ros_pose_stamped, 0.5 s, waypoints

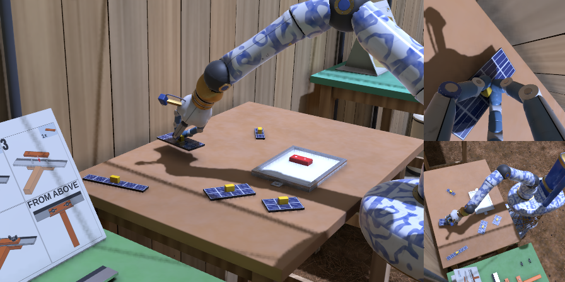R 750 76 63, 63 -15 -76, 17 -93 33, 3, tips 0 -14 147, 3 1 144, -9 7 147. Camera -203 1168 592, 57 -74 -36, -79 -62 2
pose: {position: {x: 0.7502, y: 0.0760, z: 0.0625}, orientation: {x: 0.928, y: 0.135, z: 0.321, w: 0.130}}
gripper: {position: 0.0027}
thumb: {thumb_x: 0.0000, thumb_y: -0.0138, thumb_z: 0.1467}
index: {index_x: 0.0029, index_y: 0.0011, index_z: 0.1439}
middle: {middle_x: -0.0088, middle_y: 0.0070, middle_z: 0.1468}

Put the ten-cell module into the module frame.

pose: {position: {x: 0.5987, y: 0.0333, z: 0.0876}, orientation: {x: 0.920, y: -0.144, z: 0.293, w: 0.215}}
gripper: {position: 0.0000}
thumb: {thumb_x: 0.0000, thumb_y: -0.0019, thumb_z: 0.1407}
index: {index_x: -0.0021, index_y: 0.0001, index_z: 0.1420}
middle: {middle_x: 0.0033, middle_y: -0.0080, middle_z: 0.1368}
